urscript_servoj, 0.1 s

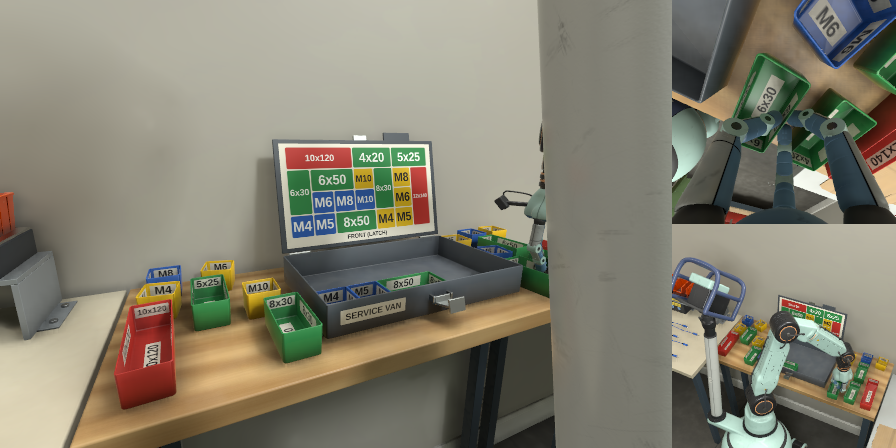R joints 46 8 120 11 45 34, 258 -279 43, -1 0 -100, 4 -100 0, 7, tips 0 -11 147, 10 6 146, -9 6 147. Torso joints 162. Base. Camera -134 351 268, 89 -40 -23, -41 -91 0
servoj([0.8093, 0.1456, 2.0910, 0.1965, 0.7853, 0.5884])
rq_move(243)
set_thumb([0.000, -0.011, 0.147])
set_index([0.010, 0.006, 0.146])
set_middle([-0.009, 0.006, 0.147])
set_torso([0.162])
set_base([0.000, 0.000, 0.0000])

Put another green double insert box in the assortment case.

servoj([0.8097, 0.1437, 2.0907, 0.1962, 0.7873, 0.5887])
rq_move(246)
set_thumb([0.000, -0.012, 0.147])
set_index([0.012, 0.006, 0.146])
set_middle([-0.005, 0.003, 0.147])
